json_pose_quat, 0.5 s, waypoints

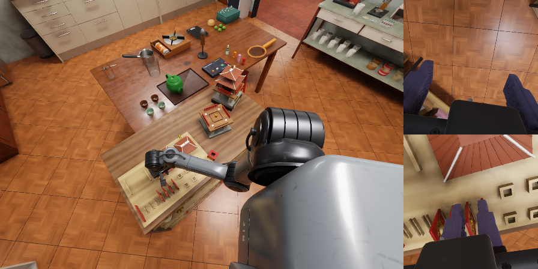R 417 -272 916, -1 0 -100, -71 -70 1, 20. L 320 480 1028, 0 0 -100, 0 -100 0, 94. Base. Head -80 60. Camera 172 -65 1772, 9 -49 -87, -98 -18 0
{"right": {"position": [0.417, -0.272, 0.916], "rotation": [0.002, 0.923, -0.386, -0.002], "gripper": 0.020}, "left": {"position": [0.320, 0.480, 1.028], "rotation": [0.000, -1.000, 0.000, 0.000], "gripper": 0.094}, "base": [0.000, 0.000, 0.000], "head": [-1.390, 1.049]}

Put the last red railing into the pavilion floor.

{"right": {"position": [0.494, -0.090, 0.889], "rotation": [-0.001, 0.936, -0.352, 0.000]}, "head": [-1.388, 1.050]}
